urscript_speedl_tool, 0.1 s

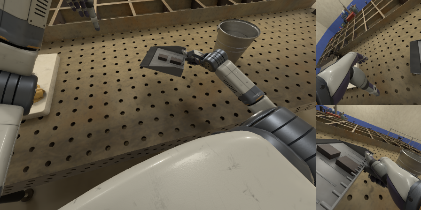R 169 467 583, -33 90 27, 9 -26 96, 0, tips 65 96 79, 19 29 74, 5 30 70, -9 28 64, -21 30 61. L -217 184 462, 0 100 0, 46 0 -89, 96, tips 15 12 123, 21 -106 124, 4 -106 125, -13 -107 122, -28 -104 102. Base. Camera 686, 0 84 55, 100 0 0

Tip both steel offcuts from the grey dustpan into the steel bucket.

speedl(in_tool([0.000, 0.000, 0.000, 0.00, 0.00, 0.00]), a=5) # right
rq_move(255) # right
set_thumb([0.000, 0.000, 0.000]) # right
set_index([0.000, 0.000, 0.000]) # right
set_middle([0.000, 0.000, 0.000]) # right
set_ring([0.000, 0.000, 0.000]) # right
set_little([0.000, 0.000, 0.000]) # right
speedl(in_tool([0.000, 0.000, 0.000, 0.00, 0.00, 0.00]), a=5) # left
rq_move(0) # left
set_thumb([0.000, 0.000, 0.000]) # left
set_index([0.000, 0.000, 0.000]) # left
set_middle([0.000, 0.000, 0.000]) # left
set_ring([0.000, 0.000, 0.000]) # left
set_little([0.000, 0.000, 0.000]) # left
set_base([-0.073, -0.313, 0.22])
